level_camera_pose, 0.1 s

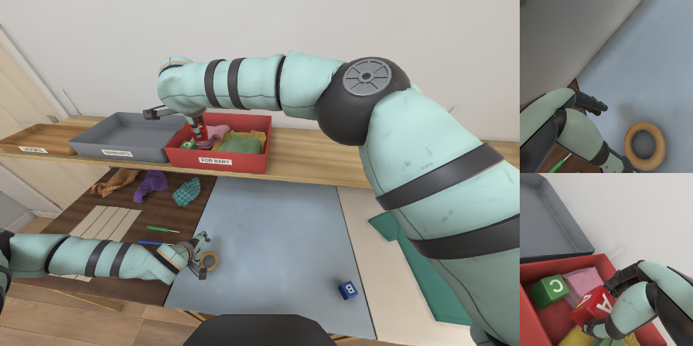R -179 253 460, -4 98 20, -22 -20 96, 35, tips 13 12 105, 18 60 105, 3 60 105. L -193 607 246, 0 100 1, -11 1 -99, 81, tips 13 10 103, 17 -85 105, 3 -90 106. Base. Head 0 40. Camera 698, 0 68 73, 100 0 0
R455563365496598520478480596035t500500500i500500500m500500500 L452652312500600501489501401081t500500500i500500500m500500500 B500500500 E500500

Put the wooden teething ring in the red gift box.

R454564366496598520480479596020t501520497i500488497m500493497 L452653311i500497499m500501500
